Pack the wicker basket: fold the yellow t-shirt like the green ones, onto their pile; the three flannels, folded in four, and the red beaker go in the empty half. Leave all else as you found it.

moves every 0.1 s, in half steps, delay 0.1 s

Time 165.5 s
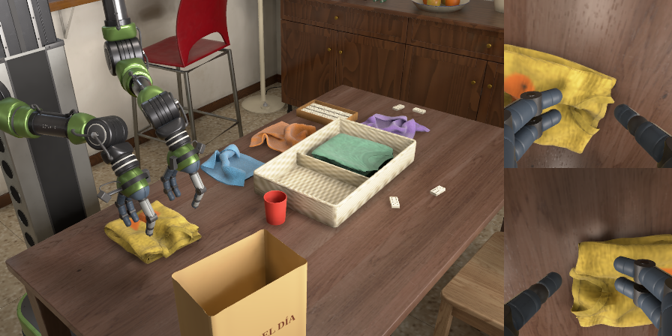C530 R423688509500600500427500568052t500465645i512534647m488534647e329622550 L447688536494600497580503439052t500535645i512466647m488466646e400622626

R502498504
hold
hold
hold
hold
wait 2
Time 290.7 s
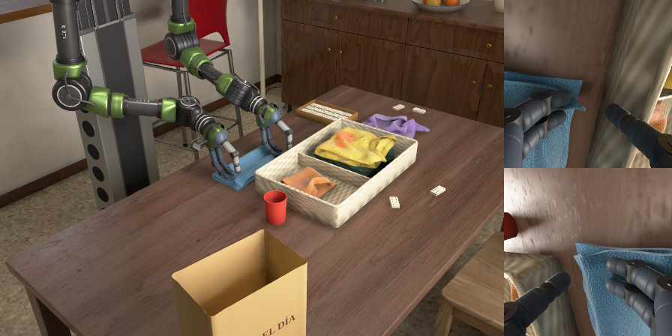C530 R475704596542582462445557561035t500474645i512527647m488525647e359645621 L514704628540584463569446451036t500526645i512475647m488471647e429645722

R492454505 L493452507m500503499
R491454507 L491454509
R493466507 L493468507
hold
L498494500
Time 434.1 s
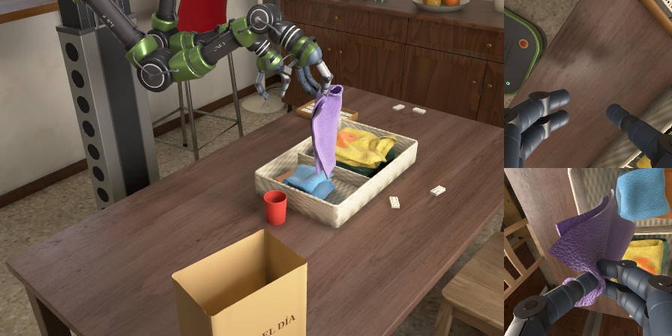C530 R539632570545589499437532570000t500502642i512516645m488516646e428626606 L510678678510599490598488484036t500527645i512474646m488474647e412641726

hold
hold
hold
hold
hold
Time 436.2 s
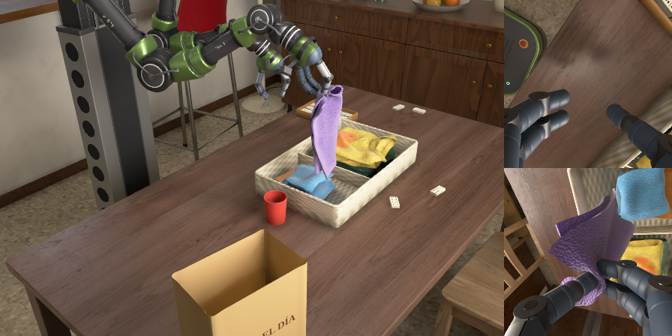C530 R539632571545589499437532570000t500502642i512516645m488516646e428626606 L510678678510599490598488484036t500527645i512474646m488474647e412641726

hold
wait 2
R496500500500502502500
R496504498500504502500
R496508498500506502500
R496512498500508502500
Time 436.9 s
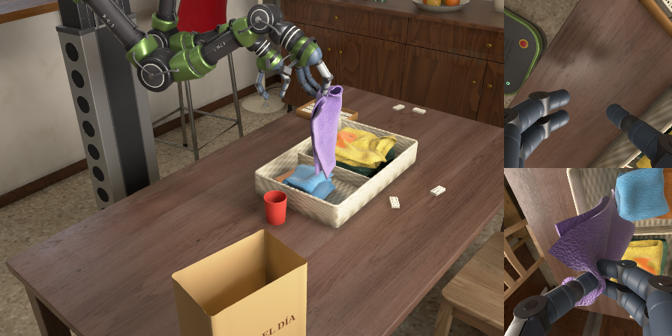C530 R539633571544590499437532571000t500502642i512516645m488516646e428626606 L510678678510599490598488484036t500527645i512474646m488474647e412641726

R496516498500510504500
R494520499501512506500
R494522499501514506500
R494522499501514506500
R494520499501514506500
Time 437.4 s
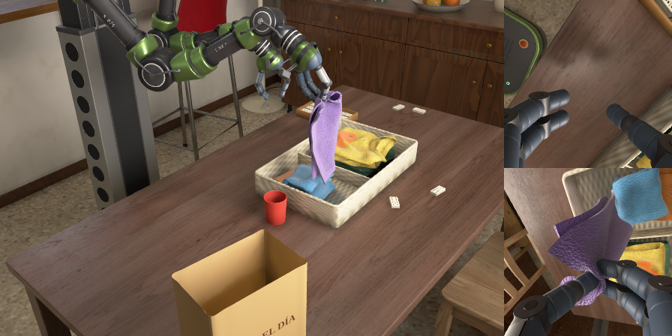C530 R538636570541591496441530575000t500502642i512516645m488516646e428626607 L510678678510599490598488484036t500527645i512474646m488474647e412641726

R494518499501512506500
R494514499500510504500
R496510498500508502500
hold
R498502500
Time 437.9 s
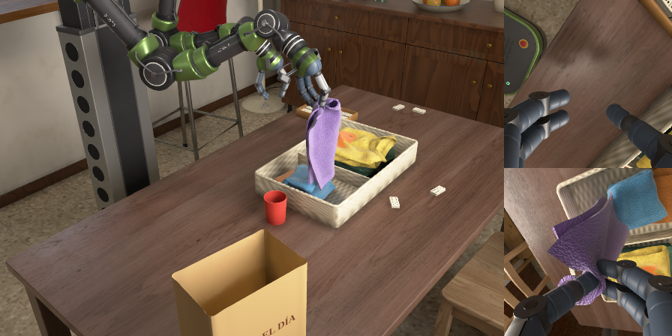C530 R537641569538592493447528580000t500502642i512516645m488516646e429626608 L510678678510599490598488484036t500527645i512474646m488474647e412641726

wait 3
R496498500
hold
R494500501
R494504503
R491508507
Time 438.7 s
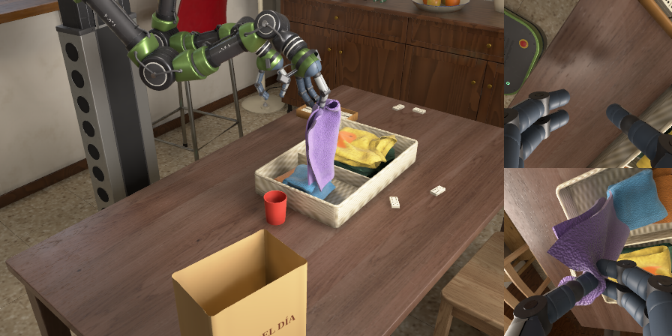C530 R537641570538592493448527581000t500502642i512516645m488516646e429626608 L510678678510599490598488484036t500527645i512474646m488474647e412641726

R485510511
R479512516500498502500
R474512519
R468514521502496504500
R466512521
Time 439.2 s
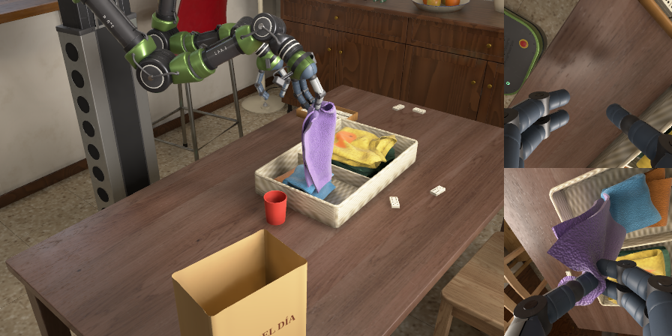C530 R534644572537593493447527580000t500502642i512516645m488516646e426628609 L510678678510599490598488484036t500527645i512474646m488474647e412641726

R468514523500496504500
R470516523500494504500
R472518525501494506500
R472520523501494506500
R476522522499494506500
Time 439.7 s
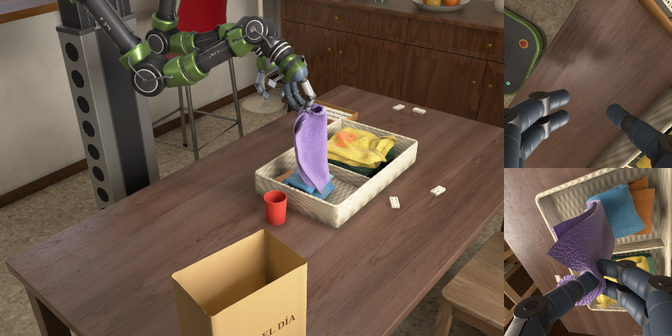C530 R528647577534594495443525578000t500502642i512516645m488516646e421632611 L510678678510599490598488484036t500527645i512474646m488474647e412641726

R478524522497492508500
R480526524497492508500
R482526526495492509500
R484528526495492509500
R486530523495492509500
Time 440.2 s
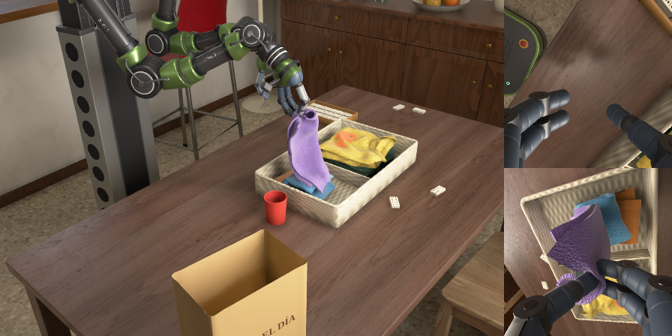C530 R524652582529595495438523575000t500502642i512516645m488516646e418634613 L510678678510599490598488484036t500527645i512474646m488474647e412641726

R488532521495492511500
R490532521495492511500
R490532521495494511500
R492532521495494509500
R490534519493494509500
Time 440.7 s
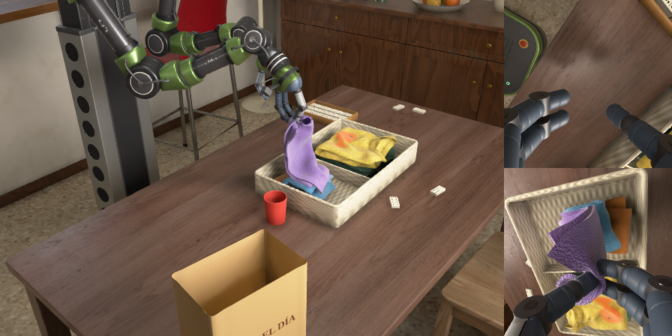C530 R522659586523597493432521571000t500502642i512516645m488516646e416635615 L510678678510599490598488484036t500527645i512474646m488474647e412641726

R492534519493492509500
R492534517491494509500
R491532513493494507500
R493526511493496507500
R493520509494496505500
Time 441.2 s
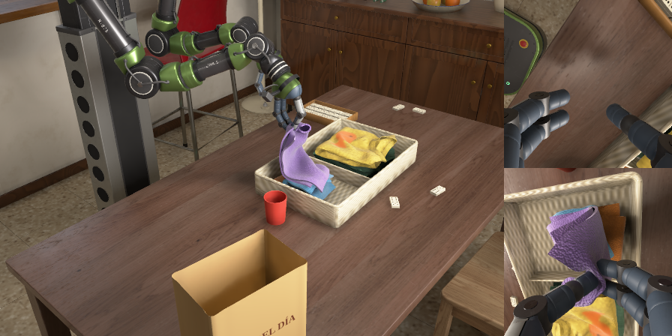C530 R521666589517598488428521566000t500502642i512516645m488516646e415636617 L510678678510599490598488484036t500527645i512474646m488474647e412641726

R496512504
R496506502
hold
hold
hold
hold
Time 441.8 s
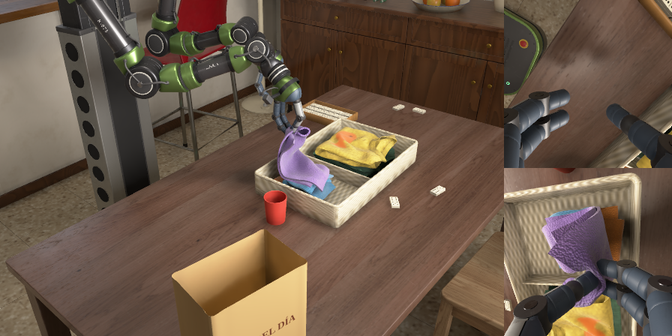C530 R520669590516598486427521565000t500502642i512516645m488516646e414636618 L510678678510599490598488484036t500527645i512474646m488474647e412641726

R498504500498500498500
R498510500
R498518502495498494500
R498522502493496493500
R498528500489496489500
R502530498487496487500
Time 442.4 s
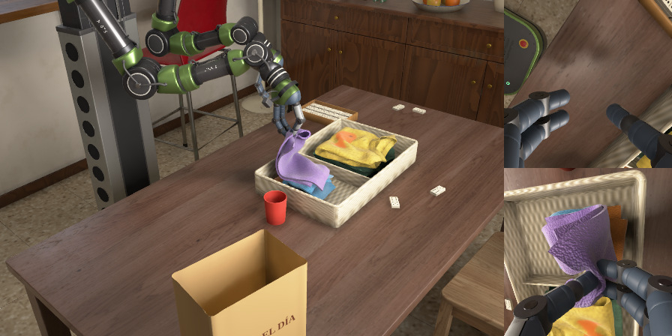C530 R520672590519597484427525564000t500502642i512516645m488516646e413637618 L510678678510599490598488484036t500527645i512474646m488474647e412641726

R507530493485496485500
R515530489484496483500
R521526484484496483500
R522524482484496483500
R522522482485496485500
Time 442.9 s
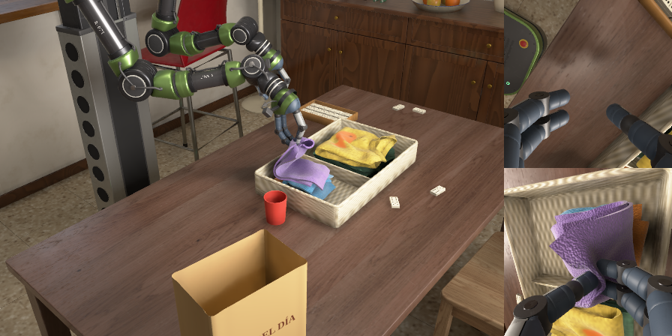C530 R523678588529592474429539559000t500502642i512516645m488516646e409639619 L510678678510599490598488484036t500527645i512474646m488474647e412641726

R522522482487496485500
R522520480487496485500
R522520480487496487500
R522518480487494487500
R522518480487494489500
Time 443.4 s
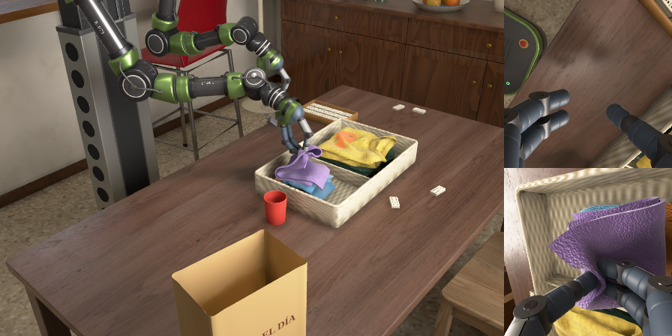C530 R529682584538586466431551552000t500502642i512516645m488516646e409639619 L510678678510599490598488484036t500527645i512474646m488474647e412641726

R522518480487496489500
R518516482489496491500
R515512487491498493500
R509508491493498495500
R505504493
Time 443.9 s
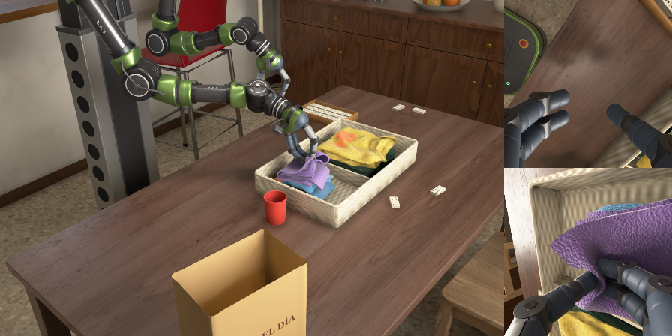C530 R533686580545580461434559546000t500502642i512516645m488516646e412637618 L510678678510599490598488484036t500527645i512474646m488474647e412641726

hold
R498500498
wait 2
R498500500
R498502500
R498506498
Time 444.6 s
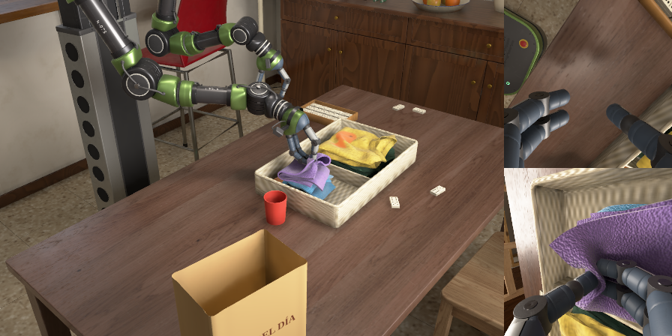C530 R534687579545580460434560545000t500502642i512516645m488516646e412637618 L510678678510599490598488484036t500527645i512474646m488474647e412641726

R500508498502500500500
R500512496
R500514496
R498518498502502500500
R498516498
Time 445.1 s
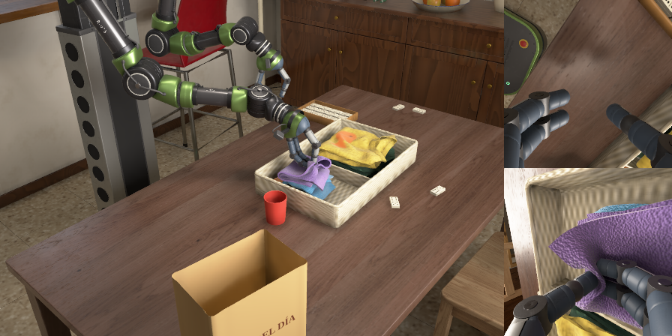C530 R534689579545580461434559546000t500502642i512516645m488516646e413637618 L510678678510599490598488484036t500527645i512474646m488474647e412641726

R498516498
R500514498
R500512498
R498508498500500502500
hold
